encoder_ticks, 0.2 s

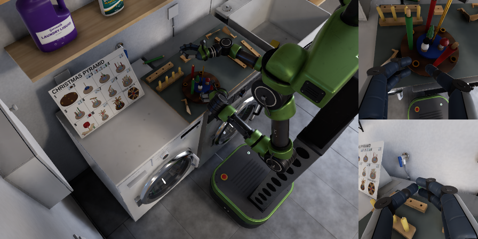R joints -12 13 77 84 -59 7, 691 43 1022, 86 49 -11, 50 -87 0, 0, tips 0 -8 144, 12 4 146, -12 6 146. L joints 3 -29 132 52 -77 57, 415 128 975, 69 -15 -71, -21 -98 0, 26, tips 0 22 145, 12 -21 147, -12 -21 146. Torso joints 699. Base. Camera -115 857 2198, 36 -36 -86, -69 -72 1
1917,2193,2929,3009,1382,2130,0,0,-8,144,12,4,146,-12,6,146,2083,1721,3545,2635,1171,2699,26,0,22,145,12,-21,147,-12,-21,146,699,0,0,2048

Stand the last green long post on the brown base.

1920,2180,2946,3012,1379,2131,0,0,-6,146,12,4,146,-12,5,147,2083,1723,3543,2634,1171,2700,25,0,22,145,12,-20,147,-12,-20,146,699,0,0,2048
